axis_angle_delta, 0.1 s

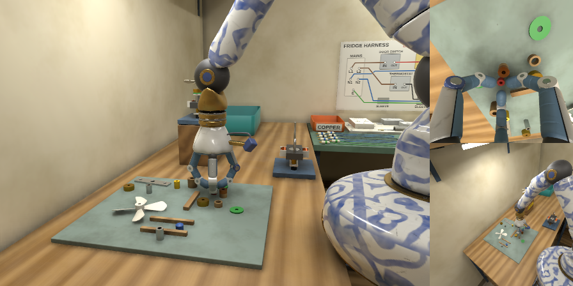R 470 -52 20, 0 -1 -100, 62 78 0, 19, tips 0 -18 133, 15 9 132, -15 9 132. Base. Camera 211 558 290, 37 -90 -24, -92 -38 -1

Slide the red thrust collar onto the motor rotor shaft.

position: 0.0 -0.1 -0.5; rotation: -0.01 -0.01 -1.00 1.6; gripper: 2.0; thumb: 0.0 0.0 0.0; index: 0.0 0.0 0.0; middle: 0.0 0.0 0.0
base: 0.0 0.0 0.0
